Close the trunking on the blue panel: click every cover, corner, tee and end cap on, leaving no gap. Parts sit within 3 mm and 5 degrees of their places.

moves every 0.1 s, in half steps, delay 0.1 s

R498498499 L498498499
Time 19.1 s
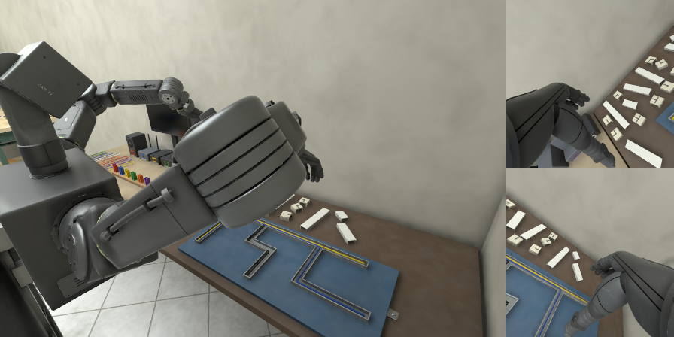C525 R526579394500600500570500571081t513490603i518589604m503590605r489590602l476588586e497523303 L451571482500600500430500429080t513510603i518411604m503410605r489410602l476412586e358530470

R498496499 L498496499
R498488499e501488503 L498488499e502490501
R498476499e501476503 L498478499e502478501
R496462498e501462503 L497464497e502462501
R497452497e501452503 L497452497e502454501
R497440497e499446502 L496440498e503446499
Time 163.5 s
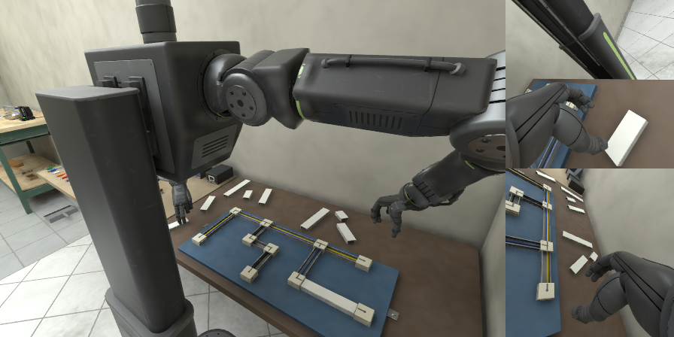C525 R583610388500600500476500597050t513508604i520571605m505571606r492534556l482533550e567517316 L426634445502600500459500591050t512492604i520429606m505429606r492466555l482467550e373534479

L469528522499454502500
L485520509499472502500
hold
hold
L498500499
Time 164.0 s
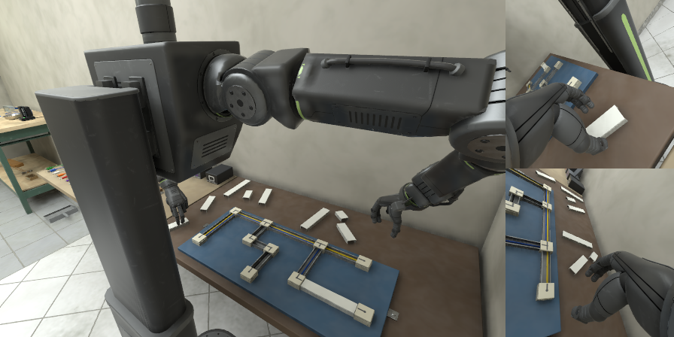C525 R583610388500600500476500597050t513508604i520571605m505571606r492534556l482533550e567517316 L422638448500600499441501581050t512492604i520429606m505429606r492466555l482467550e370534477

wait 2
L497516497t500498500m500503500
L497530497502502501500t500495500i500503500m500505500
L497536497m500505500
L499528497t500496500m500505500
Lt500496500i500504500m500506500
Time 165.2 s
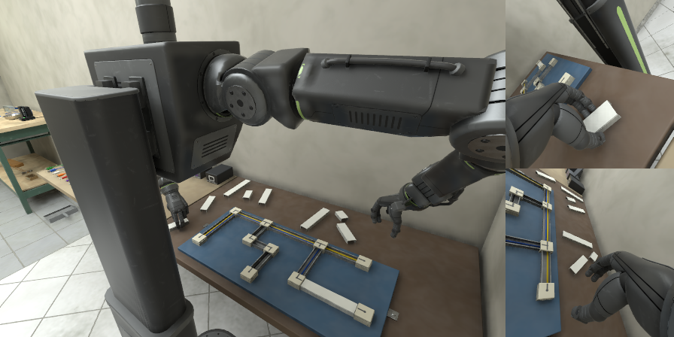C525 R583610388500600500476500597050t513508604i520571605m505571606r492534556l482533550e567517316 L422644448500600500442500581029t513483605i520439606m505442606r492466555l482467550e372538477

Lt500501500i500508499m500501499
Li500508499
Lt500493499i500504499m500504498
Lt502482496i499505498m500508497r500500498l501500499
L498492499t503473492i498508497m500511496l501500498
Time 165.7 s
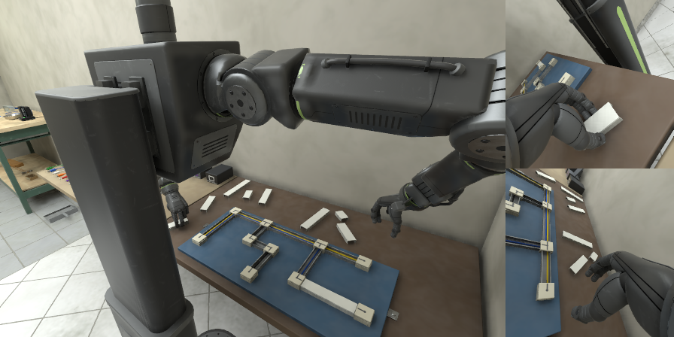C525 R583610388500600500476500597050t513508604i520571605m505571606r492534556l482533550e567517316 L422644448500600500441500581027t512485605i520446606m505444605r492466555l482467550e372538477

L498482499i498510497m500511496r500500497
L498466499i498511497m499512496l500500498e488474502
L504456495t502477493r500500498l500500498
L524450480500496500500m499513495r500500498
L551452461500492500500i499512496r500500498l500500498e503494503
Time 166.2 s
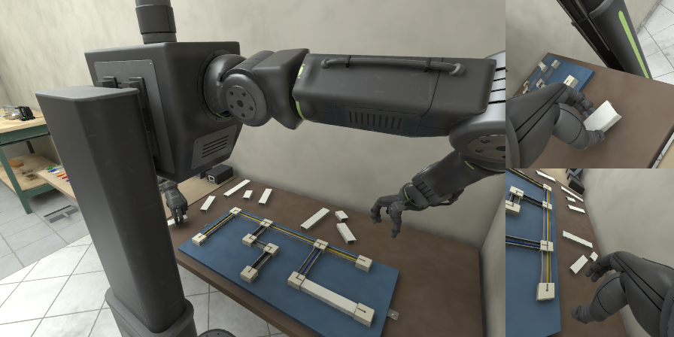C525 R583610388500600500476500597050t513508604i520571605m505571606r492534556l482533550e567517316 L422639448500600501442500581024t513481604i520444606m505445605r492466552l482467547e370534477

L584468438500488500500e530526512
L609482420498488499500r500500498l500499498e552560515
L625494407498486499500
L630496402498484499500
L632498401499482497500r500499498l500499499
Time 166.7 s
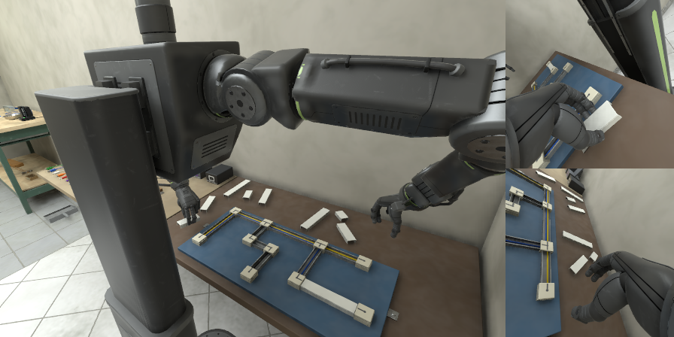C525 R583610388500600500476500597050t513508604i520571605m505571606r492534556l482533550e567517316 L442633434499600500436500576024t513481604i520445605m505445605r492466549l482466544e380545479

L631498403500482496500
L631498405499484493500
L629498404495484491500
L629498404491484490500
L626500405491484490500i498511497r500499499l500500499
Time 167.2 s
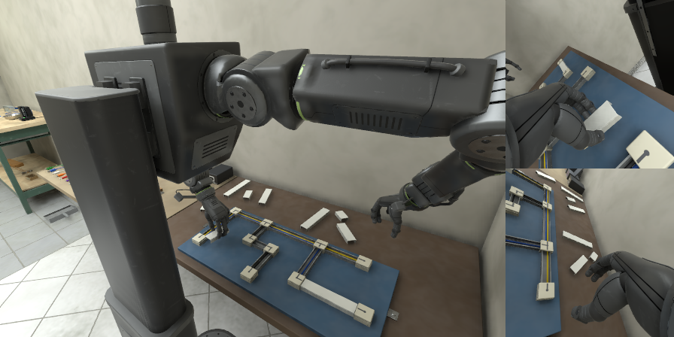C525 R583610388500600500476500597050t513508604i520571605m505571606r492534556l482533550e567517316 L471633414503600498427503568024t513481604i520445605m505445605r492465548l482465543e398569470

L620500409491486490500
L611502416493486491500
L591506432493488491500
L569512449495490491500
L539510469
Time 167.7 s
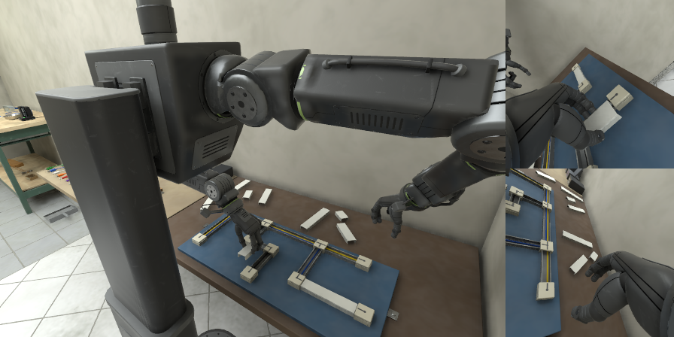C525 R583610388500600500476500597050t513508604i520571605m505571606r492534556l482533550e567517316 L494633397509599493421511561024t513481604i520444606m505445605r492464547l481465542e412581458

L515508485499498497500
hold
hold
hold
hold
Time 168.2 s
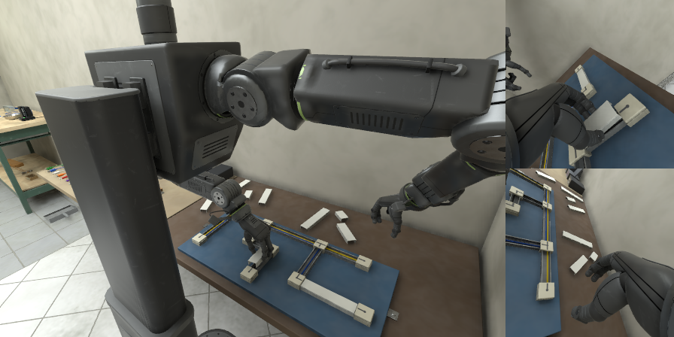C525 R583610388500600500476500597050t513508604i520571605m505571606r492534556l482533550e567517316 L499635393511599492420514559024t513481604i520444606m505445605r492464547l481465542e416584454

hold
L498506504493504506500
L499512508487508510500
L502512512487508510500
L502508510495504507500
L499508502508500497500
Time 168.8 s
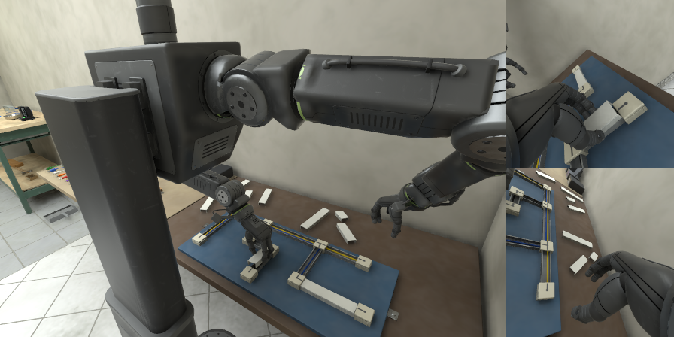C525 R583610388500600500476500597050t513508604i520571605m505571606r492534556l482533550e567517316 L499636394506599486422514561024t513481604i520444606m505445605r492464547l481465542e419582457

L495510496517500490500
L497510492515500489500
L501506492512500496500
L505504493512500507500t501477493m499513494
L505504493516500518500
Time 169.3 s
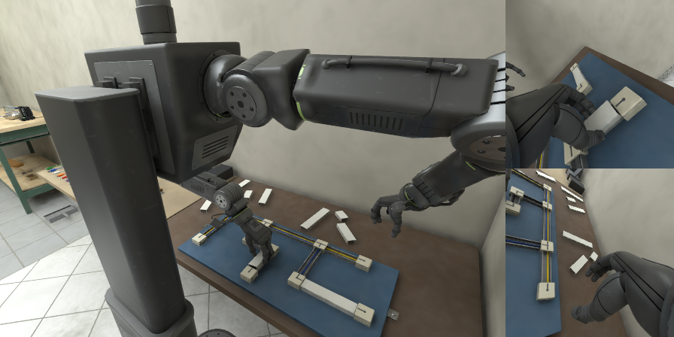C525 R583610388500600500476500597050t513508604i520571605m505571606r492534556l482533550e567517316 L500638394510599495422511562024t513481604i520444606m505445605r492464547l481465542e418583454

L502504494515500517500
L499504497510500513500
hold
L496502500
hold
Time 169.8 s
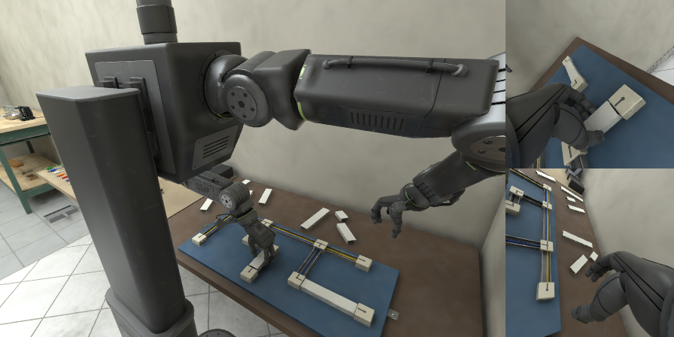C525 R583610388500600500476500597050t513508604i520571605m505571606r492534556l482533550e567517316 L500639394500600502422499562024t513481604i520445606m505445605r492464547l481465542e423584452

hold
hold
L498508499t502473491i499512496m500515493
L498516499t503466487i498516495m500518491
L498520499t503465486i498516494
L498518499m499519490
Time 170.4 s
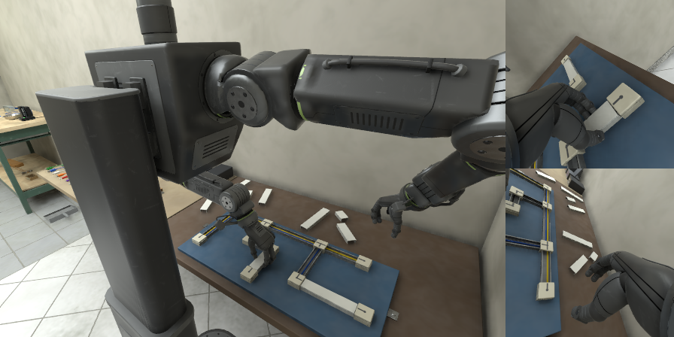C525 R583610388500600500476500597050t513508604i520571605m505571606r492534556l482533550e567517316 L500641394500600502422499562023t513481604i520445606m506446605r492464547l481465542e423584451

L496520498t503464485m498518491
L496520500t503465485m497517492
L496520500t503464485i497516494m496515494
hold
hold
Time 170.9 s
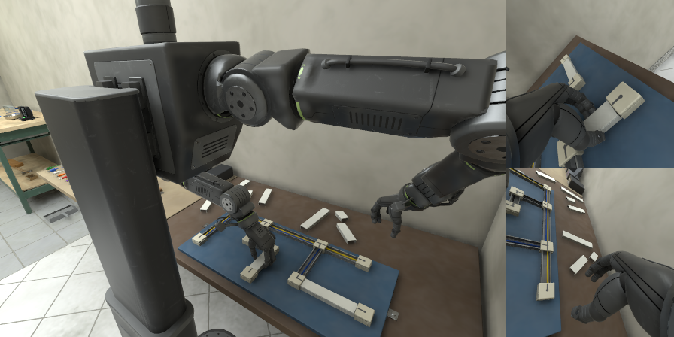C525 R583610388500600500476500597050t513508604i520571605m505571606r492534556l482533550e567517316 L500642393501600502422499562023t513482604i520447605m507447604r492464547l481465542e423585451

hold
L495514502t502472491i499512496m498512496
L495508502t501490498i500504499m499504499
L495506502t500501500i500499500m500499500
L496502500t500501500i499499500
L496498500t500502500i499498500m501498500
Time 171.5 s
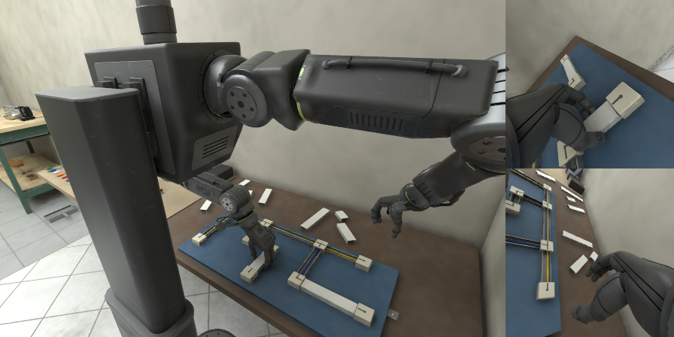C525 R583610388500600500476500597050t513508604i520571605m505571606r492534556l482533550e567517316 L500642393500600502422499562027t513484604i520445605m507445604r492464547l481465542e423585451

L496490500t500502500i500498500m501498500
L496472500t500504500i500494500m500494500r500501501l500500501e504492512
L492454508t500507500i500488500m500487501r500502503l501502502
L476452538500494500500t500507500i500487500m499487501r500501505l500501503
L454462574500488500500m498491501l501502505
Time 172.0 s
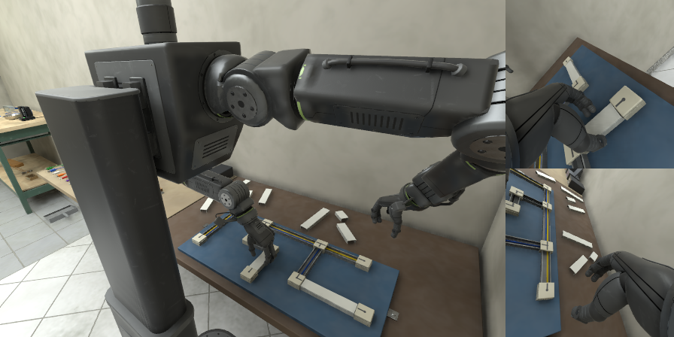C525 R583610388500600500476500597050t513508604i520571605m505571606r492534556l482533550e567517316 L500637394501600502422499562041t513489604i519436605m507436605r492466549l482466544e423584453

L434480607498484499500t500502500m498496500r500500502
L422492624498482499500r500499503
L419498633498482499500l500500502
L419500633500482500500
L419500631500482500500r500500502
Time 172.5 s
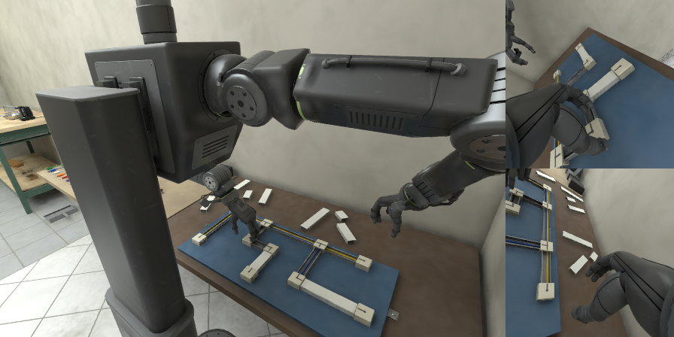C525 R583610388500600500476500597050t513508604i520571605m505571606r492534556l482533550e567517316 L485633417501600501415500552050t513493604i520430605m505430605r492465554l482467549e405575465

L419500631499480502500t500499500l500500501
L419500631499480502500
L419500633500480500500r500501501
L419502631500482500500
L418500630500482500500
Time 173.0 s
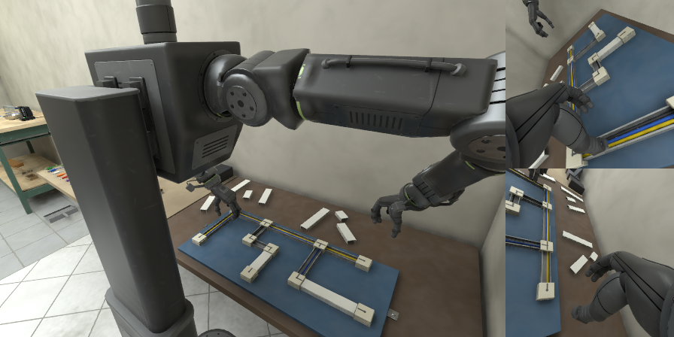C525 R583610388500600500476500597050t513508604i520571605m505571606r492534556l482533550e567517316 L467633448500600501408500539050t513492604i520430605m505430605r492466556l482467550e383554475

L419500631500482500500
L419500631500480500500
L424504624500480500500
L431508614500482500500
L445520590500486500500
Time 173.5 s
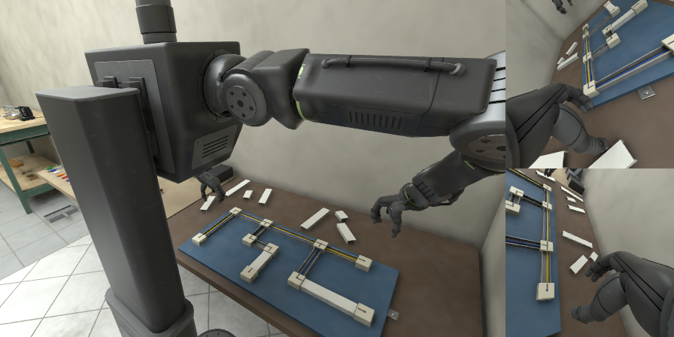C525 R583610388500600500476500597050t513508604i520571605m505571606r492534556l482533550e567517316 L450634475500600500403500526050t513492604i520430605m505430605r492466556l482467550e375539479

L461530562500490500500
L478526532500494500500
L490514513
L497504503
hold
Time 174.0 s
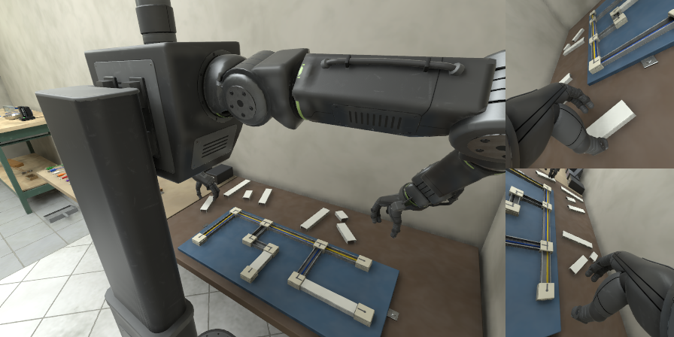C525 R583610388500600500476500597050t513508604i520571605m505571606r492534556l482533550e567517316 L445638483500600500402500521050t513492604i520430605m505430605r492466556l482467550e374540478

hold
L497516497t500497500i500503500m500503500
L497530497499500502500t500495500i500506500m500505500
L497534497t500495500
L499526497t500495500i500505500m500505500
L498514499t500496500i500505500m500505500
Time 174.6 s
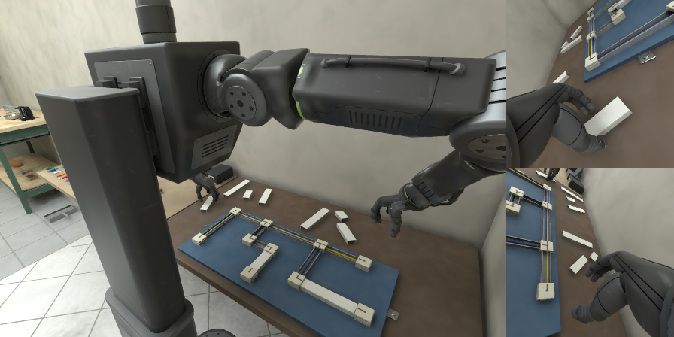C525 R583610388500600500476500597050t513508604i520571605m505571606r492534556l482533550e567517316 L445643483500600500402500521040t513488604i520435605m505434605r492466556l482467550e376544477

L498506499t500496500m500505500
Lt500496500i500504500m500505500
Lt500496500i500504500m500505500
Lt500496500i500504500m500505500
Lt500496500i500504500m500505500
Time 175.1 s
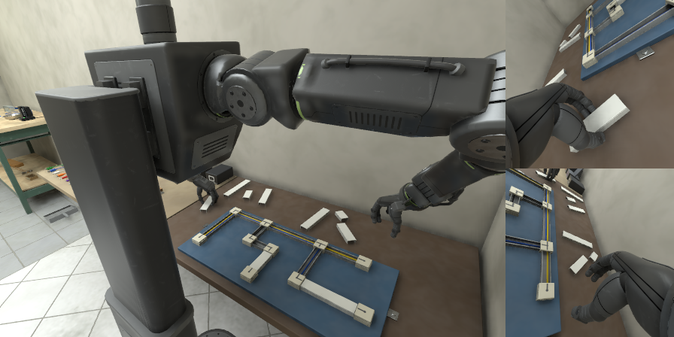C525 R583610388500600500476500597050t513508604i520571605m505571606r492534556l482533550e567517316 L445644483499600500402500521028t513482604i520441605m505441605r492466556l482467550e376544477

Lt500501500i500504500m500499500
Lt500495499i500501500m500502499
Lt501486497i500504499m500505498r500500498l500500498
Lt502477493i499508497m500510496l501500498
L498492499t502478493i499510497m500510496r500500497e502492505
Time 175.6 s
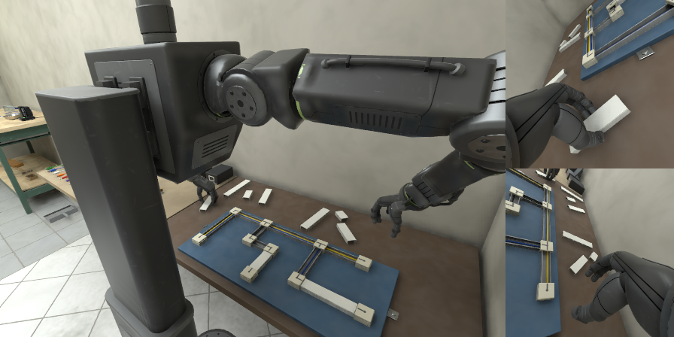C525 R583610388500600500476500597050t513508604i520571605m505571606r492534556l482533550e567517316 L445644483499600500402500521026t513481604i520443605m505443605r492466555l482467550e376544477

L499482497t502478493i499511497m499512496l501499498e497482507
L498466499r500500498e492472508
L499458497500498500500r500500498l500500498e487468505
L510458491500488500500i498511497r500500498l500500498e494466510
L523464481500478500500e500474511
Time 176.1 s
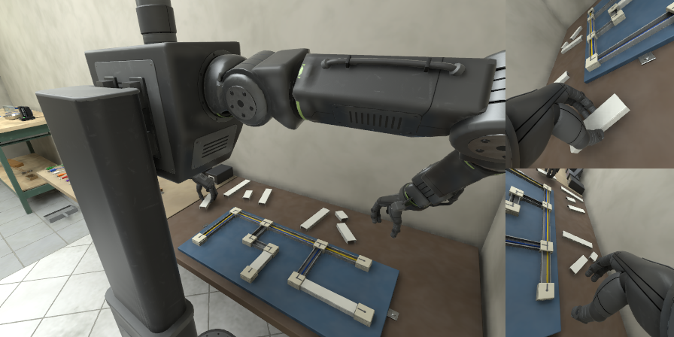C525 R583610388500600500476500597050t513508604i520571605m505571606r492534556l482533550e567517316 L445639482499600500402499521024t513480604i520443605m505443605r492466552l483467546e375539479

L533468473498472499500r499500498l500500498
L544474462498468499500
L557484452498460499500r500500498l500499498
L568492446503450499500
L582496439503440499500
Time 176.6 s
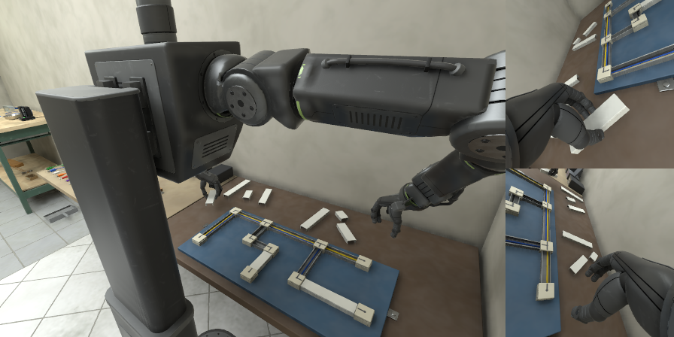C525 R583610388500600500476500597050t513508604i520571605m505571606r492534556l482533550e567517316 L452633476499600499400499502024t513480604i519443605m505443605r492466549l482466544e373541477

L596498432505430498500t501479493r500499499l500499499
L605498425507422494500
L609498420509420489500e568648390
L606498418511422485500e582638376
L600498420511426485500r499499499e594622368
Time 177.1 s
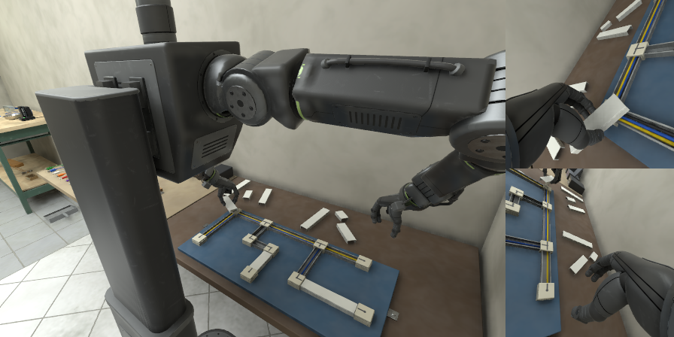C525 R583610388500600500476500597050t513508604i520571605m505571606r492534556l482533550e567517316 L473633462501600501411501455024t513480604i519443605m505443605r492465548l482465543e380567461

L585502431510436487500e592596378
L569508444507450488500
L544510462506468492500
L522508479
hold
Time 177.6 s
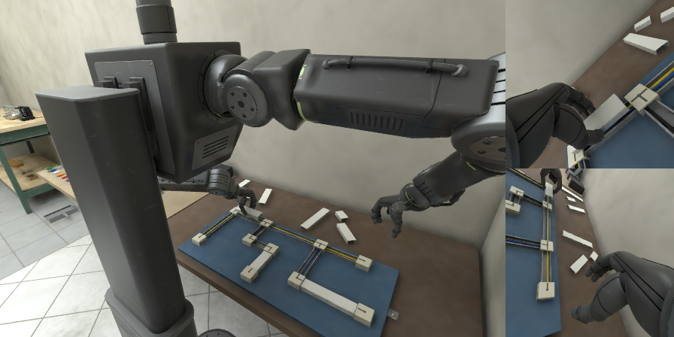C525 R583610388500600500476500597050t513508604i520571605m505571606r492534556l482533550e567517316 L491634449508599509439513422024t513480604i519443605m505443605r491465547l482465542e397586438

hold
L498500499500500500500
hold
L497504501498502495500
L493512501496506490500
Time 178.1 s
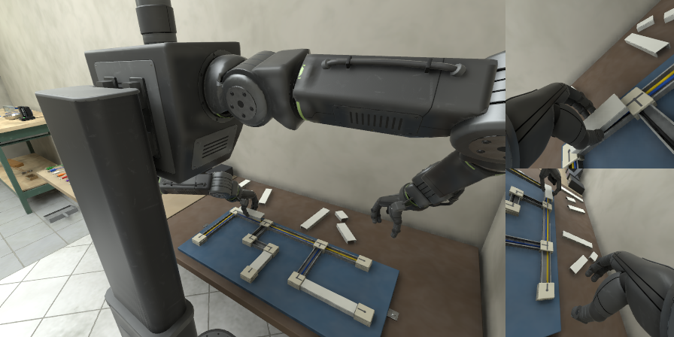C525 R583610388500600500476500597050t513508604i520571605m505571606r492534556l482533550e567517316 L491635449508599510441513420024t513480604i519443605m505443605r491465547l482465542e398587436

L488514502495506487500
L488510504
L492508503502502501500
L497512501509500510500
L504512500509500515500
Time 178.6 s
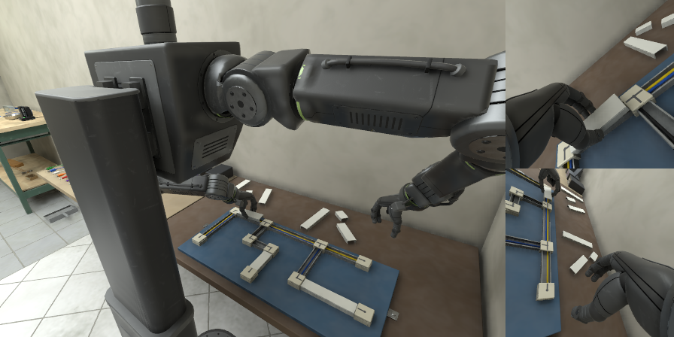C525 R583610388500600500476500597050t513508604i520571605m505571606r492534556l482533550e567517316 L490637449514599508440515422024t513480604i519443605m505443605r491465547l482465542e395586437

L507508503
L506504507494500510500
L503502508484500513500
L501502507481500514500
L501504503485500511500
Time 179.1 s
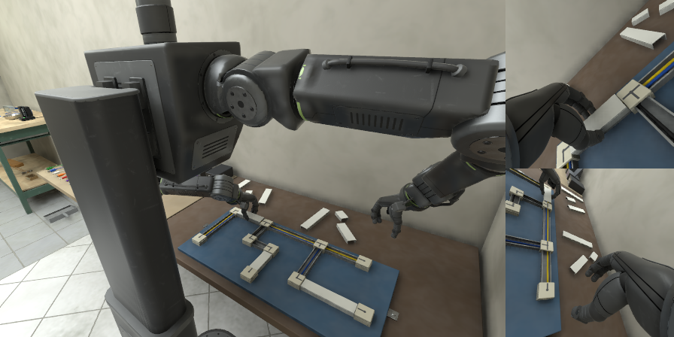C525 R583610388500600500476500597050t513508604i520571605m505571606r492534556l482533550e567517316 L491639450504600506439507421024t513481604i519444605m505444605r491465547l482465542e400587438

hold
L498502499t500477493m500510496r500499500
hold
hold
hold
